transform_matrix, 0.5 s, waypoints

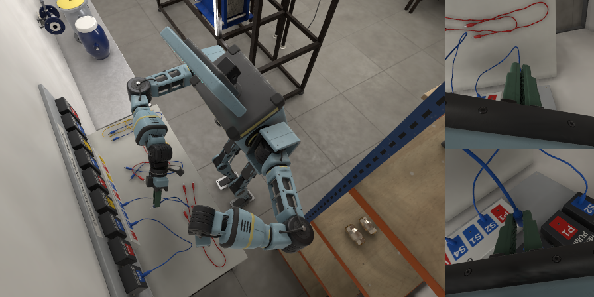R 524 174 1091, 48 54 -69, -8 81 58, 11. L 428 382 1140, 7 -4 -100, 43 91 0, 3. Base. Camera 452 580 2128, -24 -41 -88, -86 51 -1
right matrix: -0.872 -0.076 0.483 0.524 0.229 0.809 0.541 0.174 -0.432 0.583 -0.688 1.091; gripper: 0.011
left matrix: -0.903 0.425 0.066 0.428 0.424 0.905 -0.036 0.382 -0.075 -0.005 -0.997 1.140; gripper: 0.003
base: 0.000 0.000 0.000

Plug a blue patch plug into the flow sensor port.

right matrix: -0.851 -0.014 0.526 0.607 0.327 0.770 0.549 0.192 -0.412 0.638 -0.650 1.093; gripper: 0.000
left matrix: -0.903 0.425 0.065 0.428 0.424 0.905 -0.037 0.382 -0.074 -0.006 -0.997 1.140; gripper: 0.006
